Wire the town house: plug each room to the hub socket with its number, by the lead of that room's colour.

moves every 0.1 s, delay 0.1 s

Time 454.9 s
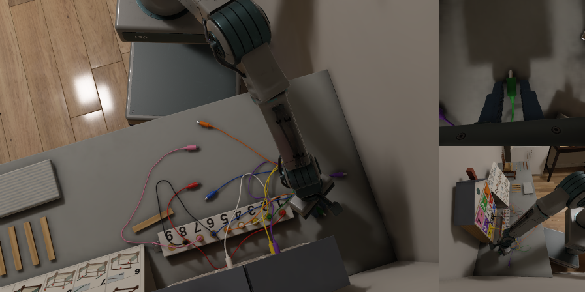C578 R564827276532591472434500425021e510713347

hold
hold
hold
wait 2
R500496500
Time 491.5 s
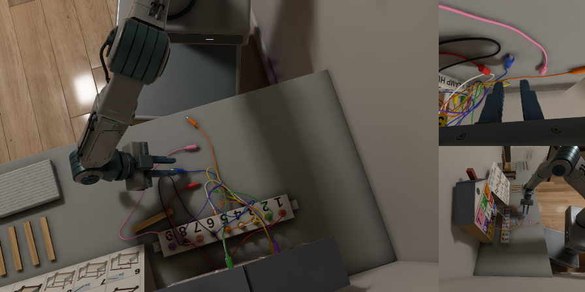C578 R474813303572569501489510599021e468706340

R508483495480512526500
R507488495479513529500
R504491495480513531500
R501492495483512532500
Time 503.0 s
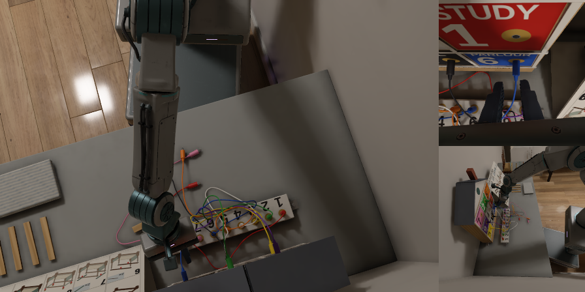C578 R479791251524586456413498450024e471693351

R500497547496460501500e461484519
R500498548496456501500
R501501548497454500500
R501502547499454500500
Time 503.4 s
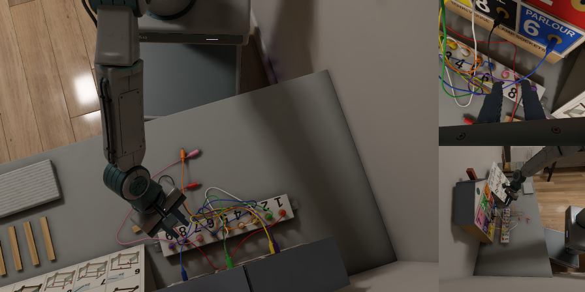C578 R480790268543585469449494414024e456688358

R500504546501455500500
R499505544502454500500
R498506542504454499500
R497507540506455498500
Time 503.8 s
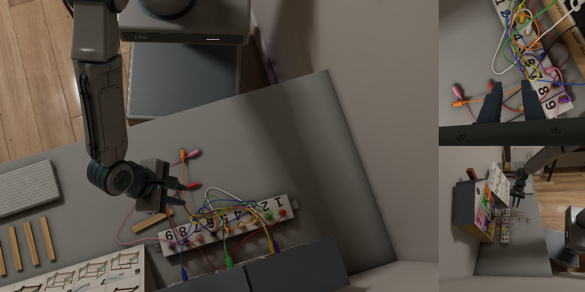C578 R480791288553584506519495402024e450690357

R497509539507455499500
R495510536506454499500e506515482
R495512531504454500500
R495514527502456500500
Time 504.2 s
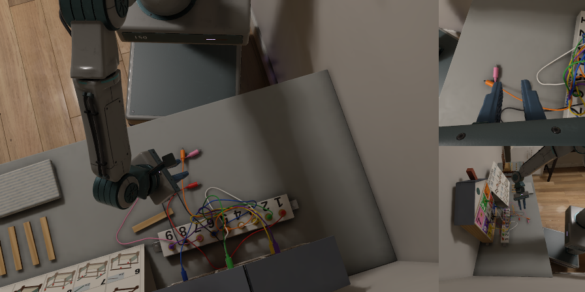C578 R478795303539582543574500433024e451696350

R495518520499460501500
R495522514498465501500
R497524507498473501500
R498523503498482501500
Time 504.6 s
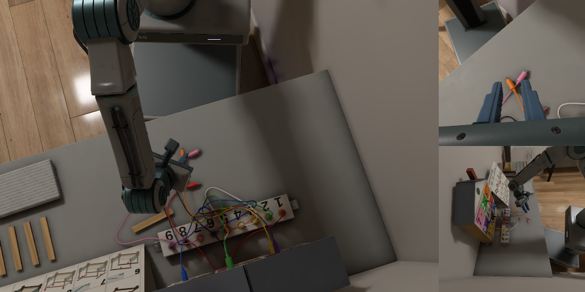C578 R477802309515583554596500473024e455700346

R499518501498490501500
R500512501
R500506499
hold
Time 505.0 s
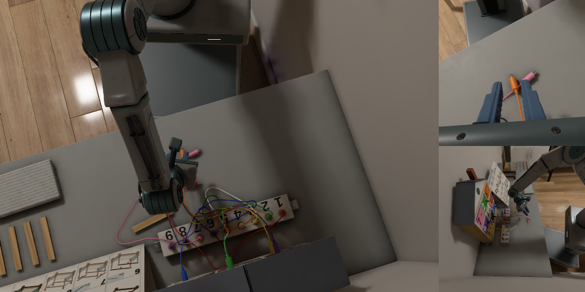C578 R477809309507584554599500486024e456702343

hold
hold
R500504501497499500493
R500510503494496500500e496496504
R501518505489493500500e494494506
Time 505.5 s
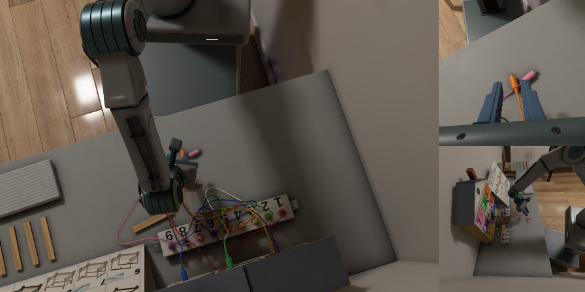C578 R477811310506586551599500488017e456702344

R501524505486491501500e497492508
R501525506485491501500e498493507
R501524505487492501500e496496504
R500520503491494500500e496500500
